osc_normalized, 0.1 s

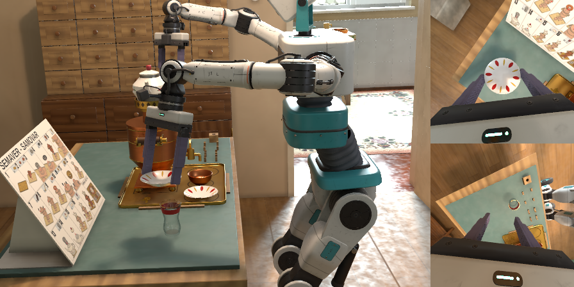R 532 -356 286, 7 12 -99, -86 50 0, 71. L 497 491 185, 19 19 -96, 71 -70 0, 102. Base. Camera 328 1913 675, 2 -96 -28, -100 -1 -4

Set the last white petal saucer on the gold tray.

[0.000, 0.000, 0.000, 0.000, 0.000, 0.000, -0.10, -0.051, -0.128, 0.039, 0.000, 0.000, 0.000, -0.49, 0.000, 0.000, 0.000]
